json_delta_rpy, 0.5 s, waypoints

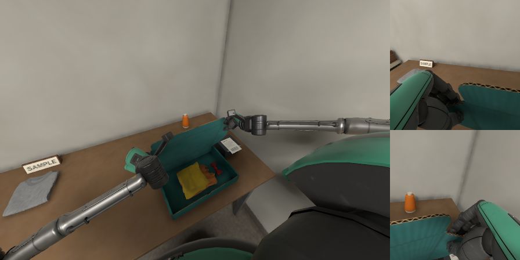R 472 -398 258, 43 25 -87, 77 -60 21, 5, tips 13 36 124, 21 56 125, 4 56 125, -14 61 124, -28 53 109. L 450 0 255, 46 -20 -86, -70 -68 -22, 4, tips 13 -35 125, 21 -53 125, 4 -56 126, -13 -62 124, -27 -51 109. Base. Head -26 41. Camera 78 -37 688, 67 -33 -66, -43 -90 0

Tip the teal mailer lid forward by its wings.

{"right": {"position": {"x": -12.0, "y": 3.3, "z": -5.9}, "rotation": {"roll": 2.8, "pitch": -2.7, "yaw": -6.5}, "grip": 0.00, "thumb": {"thumb_x": 3.1, "thumb_y": 8.0, "thumb_z": -2.0}, "index": {"index_x": 0.0, "index_y": -2.0, "index_z": -1.0}, "middle": {"middle_x": 0.0, "middle_y": -1.4, "middle_z": -0.6}, "ring": {"ring_x": 1.4, "ring_y": -7.2, "ring_z": -3.1}, "little": {"little_x": 0.4, "little_y": 0.8, "little_z": 0.0}}, "left": {"position": {"x": -12.1, "y": -4.7, "z": -5.9}, "rotation": {"roll": -2.4, "pitch": -2.5, "yaw": 6.4}, "grip": 0.01, "thumb": {"thumb_x": 2.6, "thumb_y": -3.0, "thumb_z": -0.7}, "index": {"index_x": 0.0, "index_y": -0.1, "index_z": 0.0}, "middle": {"middle_x": 0.0, "middle_y": 1.5, "middle_z": -1.2}, "ring": {"ring_x": 0.7, "ring_y": 6.6, "ring_z": -2.1}, "little": {"little_x": 0.2, "little_y": -0.9, "little_z": 0.0}}, "base": {"forward": -0.1, "left": -0.5, "turn_left": 0.0}}
